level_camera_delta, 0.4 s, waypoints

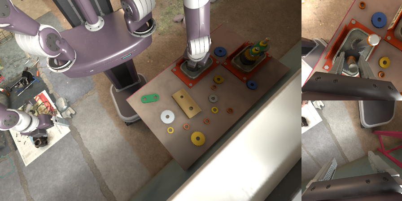R -485 592 89, 0 100 0, 91 0 42, 94. L 168 569 393, 19 93 33, 87 -1 -49, 42. Base. Camera 1453, -8 94 34, 100 8 0

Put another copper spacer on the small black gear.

R500500500 L501438489485490507500 B500500500
